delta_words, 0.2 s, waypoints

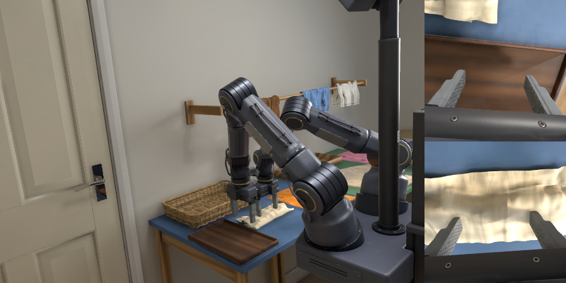R 174 596 1426, 0 100 0, 75 0 66, 92. L 66 548 1267, 0 100 0, 66 0 -75, 80. Base. Camera 631, -2 20 98, 100 9 0

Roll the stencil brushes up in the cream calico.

R right 11 down 1 near 13 tipaway 0 L left 1 tipnear 1 ccw 1 B500501500
